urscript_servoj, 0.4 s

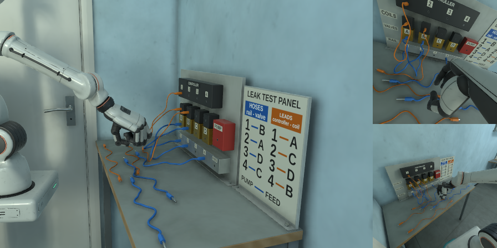R joints 3 -21 139 20 30 -22, 492 69 88, 3 28 -96, 100 -8 1, 9, tips 25 45 155, 25 89 157, 9 62 105, -14 57 94, -30 55 85. Torso joints 403. Base. Camera 545 -1131 436, 12 97 -21, 99 -12 2
servoj([0.0461, -0.3686, 2.4217, 0.3511, 0.5310, -0.3786])
rq_move(238)
set_thumb([0.025, 0.045, 0.155])
set_index([0.025, 0.089, 0.157])
set_middle([0.009, 0.062, 0.105])
set_ring([-0.014, 0.057, 0.094])
set_little([-0.030, 0.055, 0.085])
set_torso([0.403])
set_base([0.000, 0.000, 0.0000])

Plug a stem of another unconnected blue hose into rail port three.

servoj([0.0344, -0.3278, 2.4200, 0.5580, 0.7129, -0.9642])
rq_move(237)
set_middle([0.009, 0.062, 0.106])
set_base([0.000, 0.000, 0.0001])
